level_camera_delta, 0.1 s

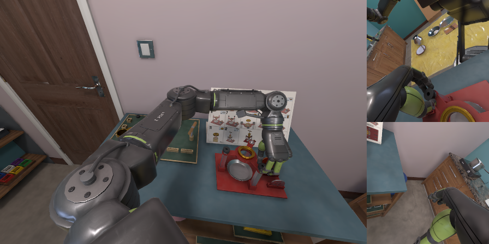R 496 326 -62, 0 100 0, 78 0 63, 96, tips 15 -12 123, 21 106 124, 4 106 125, -13 107 122, -28 104 102. L 278 426 291, 1 100 -1, -4 1 100, 19, tips 15 -30 124, 24 -64 125, 6 -64 125, -10 -43 56, -22 -42 51. Base. Head 51 38. Camera 577, 0 62 79, 100 0 0

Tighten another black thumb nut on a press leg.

R500500500500500500500 L501500499501555500485t500485495i498508497m500506498r500501500l501500500 B500500500
